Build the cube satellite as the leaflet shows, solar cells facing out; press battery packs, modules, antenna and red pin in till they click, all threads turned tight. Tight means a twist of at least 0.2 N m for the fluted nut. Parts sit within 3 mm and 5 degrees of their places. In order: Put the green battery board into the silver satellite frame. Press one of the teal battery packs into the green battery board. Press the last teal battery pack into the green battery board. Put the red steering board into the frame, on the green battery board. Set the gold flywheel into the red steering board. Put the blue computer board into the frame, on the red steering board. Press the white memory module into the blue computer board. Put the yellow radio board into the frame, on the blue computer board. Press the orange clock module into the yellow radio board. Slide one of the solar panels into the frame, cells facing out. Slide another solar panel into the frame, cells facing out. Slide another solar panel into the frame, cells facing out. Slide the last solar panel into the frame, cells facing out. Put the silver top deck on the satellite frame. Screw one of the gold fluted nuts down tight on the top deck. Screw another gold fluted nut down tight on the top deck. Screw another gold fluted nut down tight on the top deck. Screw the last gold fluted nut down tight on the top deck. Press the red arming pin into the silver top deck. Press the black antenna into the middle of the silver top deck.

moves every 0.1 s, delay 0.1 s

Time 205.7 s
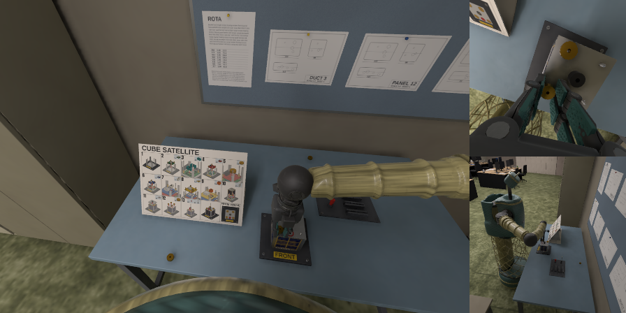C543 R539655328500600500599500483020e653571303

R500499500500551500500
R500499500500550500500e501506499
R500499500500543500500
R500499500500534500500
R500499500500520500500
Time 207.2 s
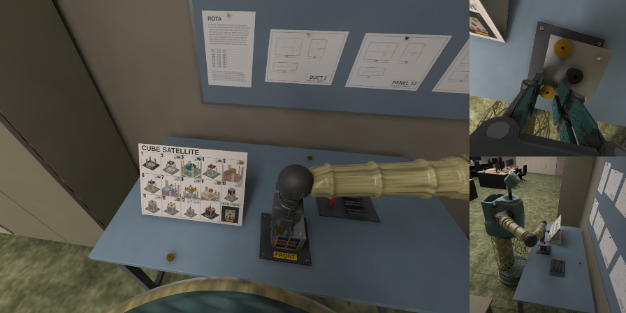C543 R539655328500600500599500490027e653571303

R499500500500449500500e499495501
R500500500500449500500
R500500500500449500500e500496500
R500500499500449500500
R499499500500450500500
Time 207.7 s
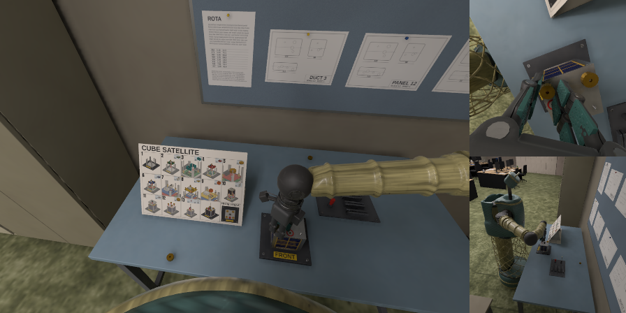C543 R539655328500600500564500577027e652568304

R499499500500449500500e499494501
R500500500500448500500
R500500500500449500500e500496500
R500500500500450500500
R499499500500449500500e500496500
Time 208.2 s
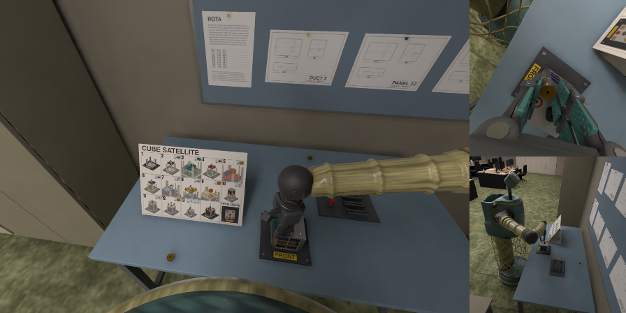C543 R539655328500600500471500596027e652565304

R499499500500449500500
R500500500500449500500
R500500500500450500500e500496500
R500500500500449500500
R500500500500450500500e498496501
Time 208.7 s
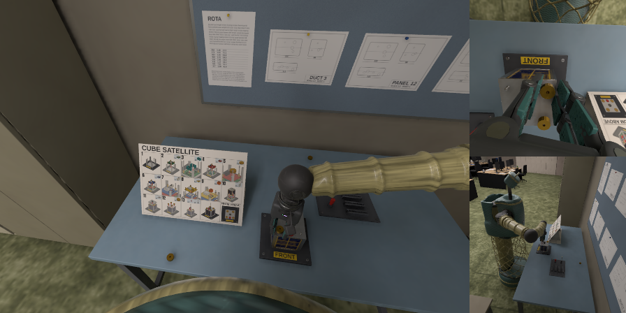C543 R539655328500600500405500530027e651562304

R499500500500457500500
R499500500500469500485
R500500500500495500500e499501500
R500500500500521500500e502505499
R500500500500539500500
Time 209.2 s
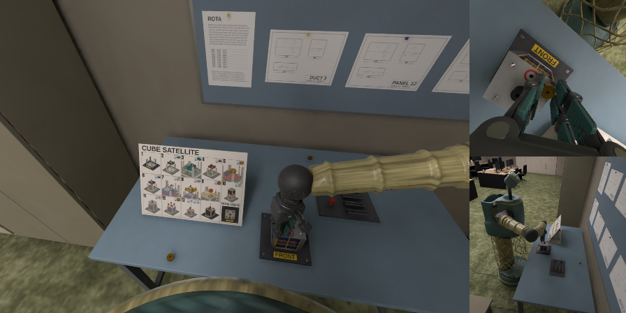C543 R539655328500600500401500484021e650560304

R500500500500548500500e501504499
R500500500500551500500
R500500500500551500500e502506499
R500500500500551500500
R500500500500551500500e502506499
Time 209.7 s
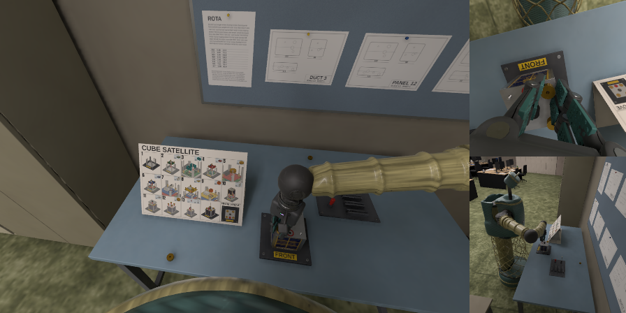C543 R539655328500600500428500569021e651563304

R500499500500551500500
R500499500500552500500e502506499
R500499500500551500500
R500499500500551500500e502506499
R500499500500550500500
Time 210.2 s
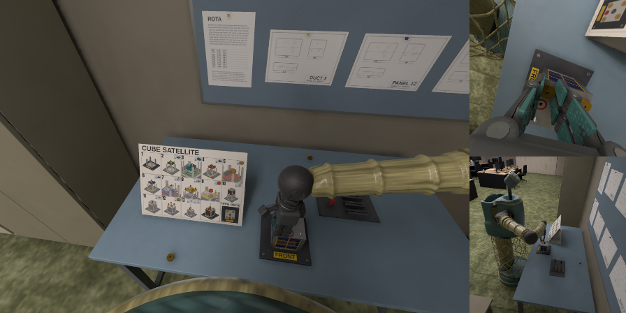C543 R539655328500600500508500600021e652566304

R500499500500551500500
R500499500500551500500e502505499
R500499500500551500500
R500499500500552500500e502506499
R500499500500551500500
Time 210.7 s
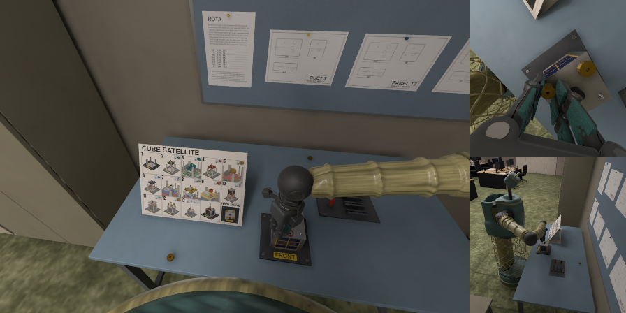C543 R539655328500600500592500540021e652569303

R500499500500550500500e501508499
R500499500500551500500
R500499500500551501500
R500499500500551501500e501506498
R500499500500550500500
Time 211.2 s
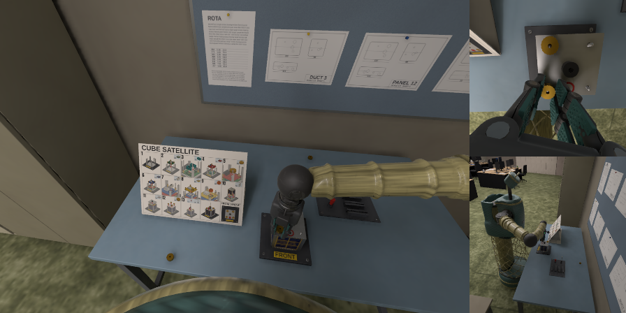C543 R539655328500600500585500447021e653571303

R500499500500543500500e501507499
R500499500500534500500
R500499500500519500500
R500499500500506500500
hold
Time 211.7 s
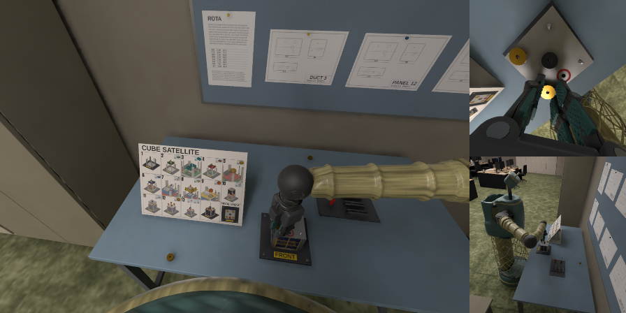C543 R539655328500600500539500408021e654575303

hold
R500498500500486500510
R500498500500471500506
R500498500500459500500e500495500
R499499500500451500500
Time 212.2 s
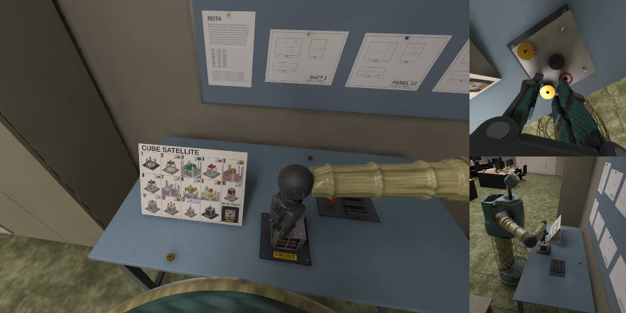C543 R539654328500600500564500423027e653573303

R499500500500449500500e499495501
R500500500500449500500
R500500500500450500500e500496500
R499500500500449500500
R499500500500449500500
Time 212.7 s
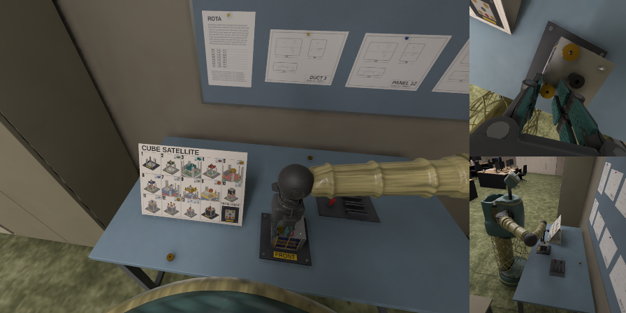C543 R539655328500600500600500509027e653570303

R500499500500449500500e499496500
R500499499500450500500
R500500499500450500500
R500500500500449500500e500495500
R499500500500450500500
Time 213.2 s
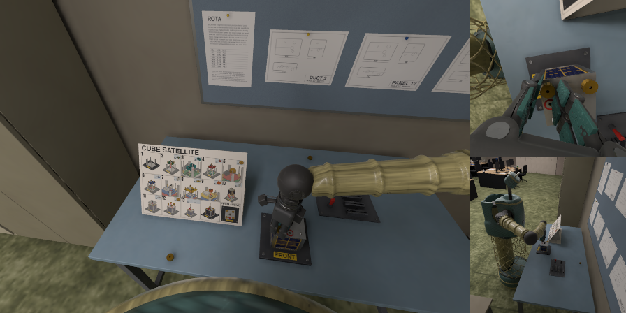C543 R539655328500600500547500588027e652567304

R500500500500450500500e500495500
R500500500500449500500
R500500500500449500500e500495500
R499499500500450500500
R499500500500449500500e498496501
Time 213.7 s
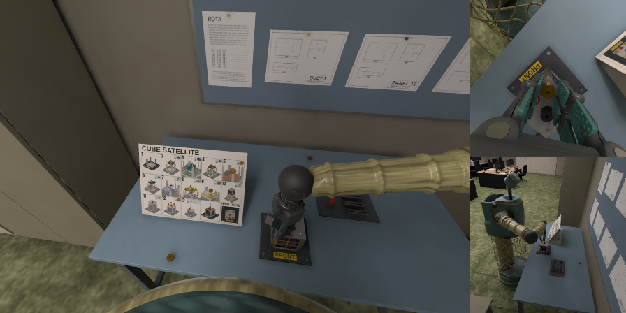C543 R539655328500600500454500589027e652564304

R499500500500448500500
R500500500500449500500e500496500
R500499500500450500500
R500500500500451500500e498496501
R499499500500457500500
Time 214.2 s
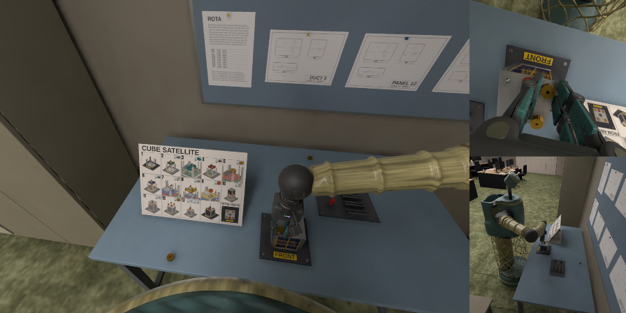C543 R539655328500600500402500520027e651561304

R499500500500468500485
R500500500500495500500e499501500
R500500500500522500500e501505499
R500500500500539500500
R500500500500547500500e502505499
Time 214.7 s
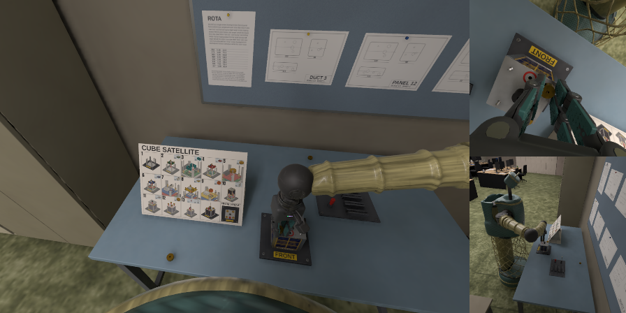C543 R539654328500600500400500498020e651561304

R500500500500551500491
R500499500500552500500e502506499
R500499500500551500500
R500499500500551500500e501505499
R500499500500550500500
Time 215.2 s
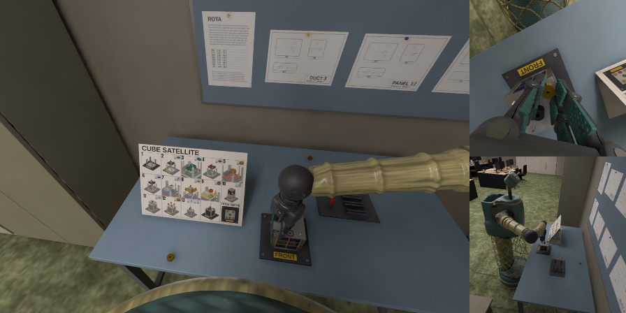C543 R539655328500600500435500576019e651564304

R500499500500551500500e501506499
R500499500500551500500
R500499500500551500500e502505499
R500499500500551500500
R500499500500551500500e502505499
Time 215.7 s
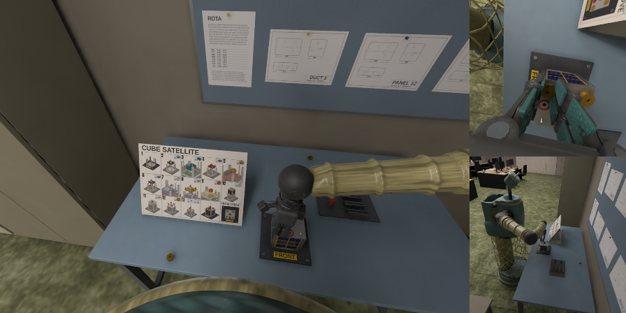C543 R539655328500600500536500593019e652566303

R500499500500551500500
R500499500500551500500e502506499
R500499500500551500500
R500499500500551500500
R500499500500551500500e501507499
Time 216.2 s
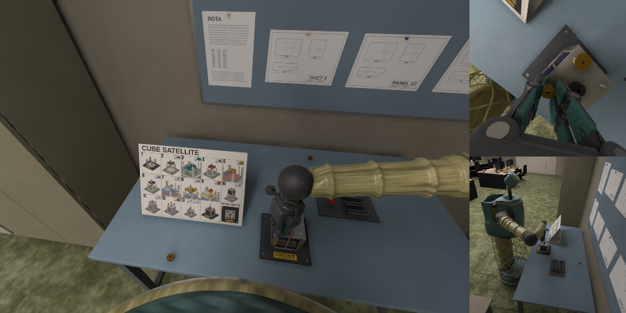C543 R539655328500600500597500523019e653569303

R500499500500552500500
R500499500500552500500
R500499500500550500500e502505499
R500499500500550500500
R500499500500543500500e501506499
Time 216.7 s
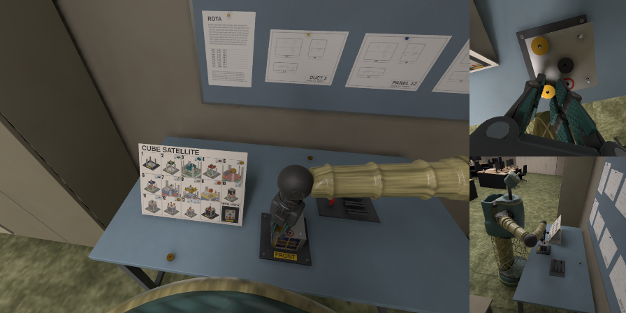C543 R539655328500600500573500432019e653572303

R500499500500534500500
R500499500500519500500
R500499500500506500500
hold
hold
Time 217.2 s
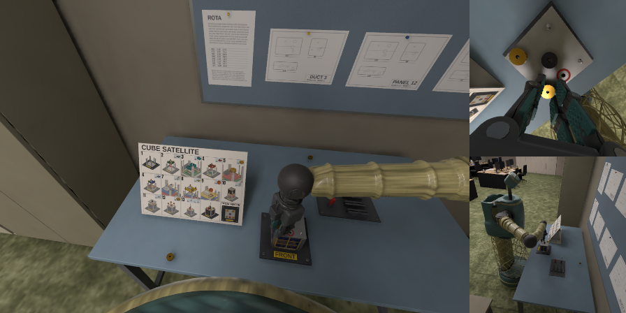C543 R539654328500600500539500408019e654573303

R500499500500486500510
R500499500500471500507e500497500
R500499500500459500500
R499500500500452500500e499496501
R499500500500449500500
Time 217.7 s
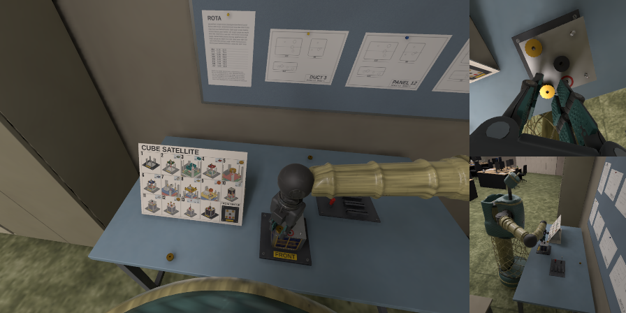C543 R539654328500600500577500436026e653572303

R500500500500449500500
R500500500500449500500e500496500
R499500499500449500500
R500500500500449500500
R500499500500448500500e499496500
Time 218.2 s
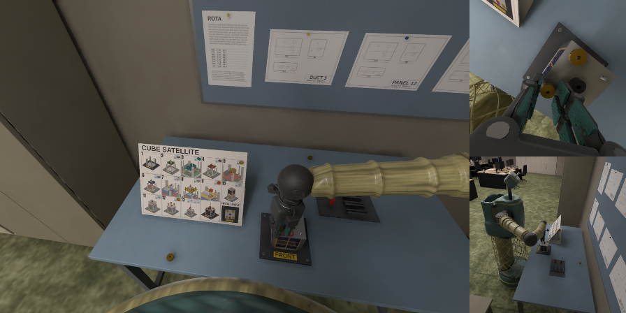C543 R539654328500600500596500529026e653569303

R499499500500449500500
R500500500500449500500
R500500500500450500500e500494500
R499500500500450500500
R500500500500449500500e500496500
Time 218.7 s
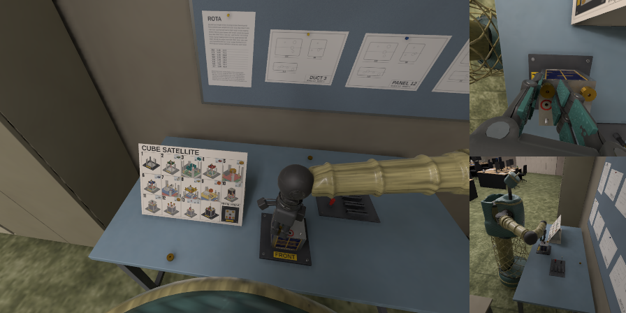C543 R539655328500600500530500596026e652566303

R500499500500449500500
R499499500500449500500e498496501
R499500500500449500500
R500500500500450500500e499496500
R500499500500448500500
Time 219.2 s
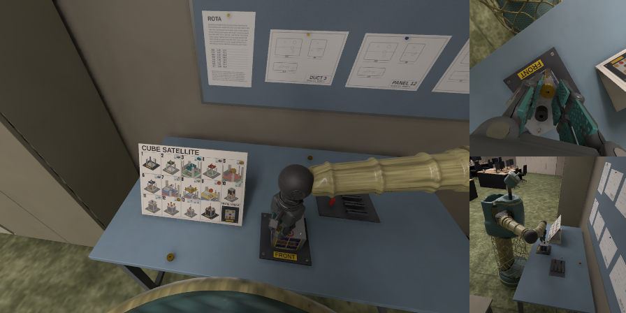C543 R539655328500600500437500578026e652564304

R500500499500449500500e497496501
R499500500500449500500
R499500500500451500500e499496501
R500499500500456500500
R500500500500469500485
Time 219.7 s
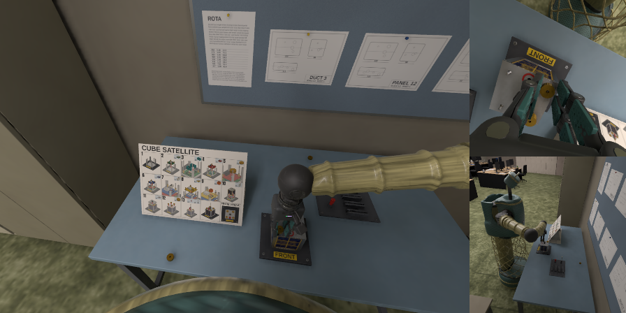C543 R539655328500600500400500493026e651561304

R500500500500495500500e500501500
R500500500500521500500e502505499
R500500500500539500500
R500500500500548500500e499504500
R500500500500550499491
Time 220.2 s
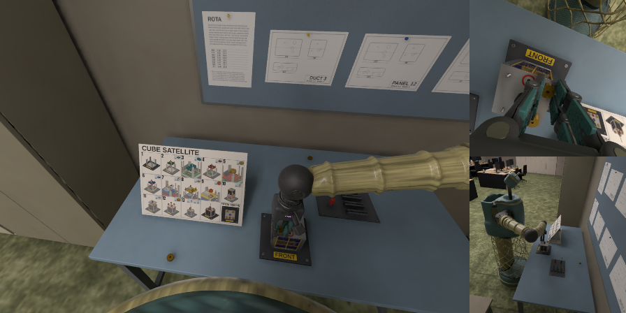C543 R539655328500600500401500517020e651561304

R500500500500551500500e502506499
R500500500500551500500
R500500500500551500500e502506499
R500500500500551500500
R500500500500550500500e502506499
